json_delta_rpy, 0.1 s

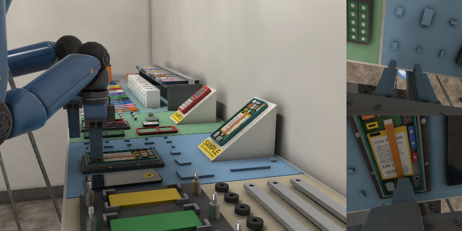R 240 -2 27, -1 0 -100, 2 -100 0, 0. L 186 162 39, 0 0 -100, 1 -100 0, 30. Base. Camera 224 -891 314, 22 95 -22, 97 -23 0

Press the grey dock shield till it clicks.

{"right": {"position": {"x": 0.1, "y": 0.1, "z": -2.4}}}
